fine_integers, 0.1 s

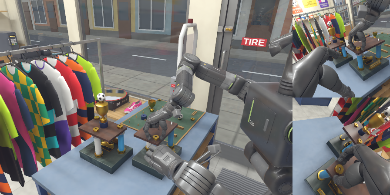R 498 -29 1101, 0 0 -100, 98 -21 0, 37, tips 15 21 125, 24 73 125, 6 73 125, -10 40 66, -21 39 59. L 475 175 1138, -10 -56 -82, -64 67 -38, 96, tips 15 12 123, 21 -106 124, 4 -106 125, -13 -107 122, -28 -104 102. Base. Camera 563 691 1606, -3 -91 -40, -100 3 0
49826,-2902,110121,24429,19735,-50,3734,1539,2088,12471,2354,7307,12532,618,7338,12537,-1008,4033,6612,-2101,3947,5916,47544,17479,113783,8935,-25996,7523,9600,1507,1198,12309,2108,-10566,12423,398,-10620,12530,-1254,-10689,12154,-2812,-10438,10221,0,0,0

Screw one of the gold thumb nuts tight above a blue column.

49768,-2879,110112,21340,23031,-75,3746,1594,2020,12480,2349,7233,12528,615,7344,12534,-1011,4034,6625,-2143,3947,5847,47541,17507,113773,8936,-25992,7531,9600,1507,1198,12309,2108,-10566,12424,398,-10620,12530,-1253,-10689,12154,-2813,-10438,10222,-7,-12,-5
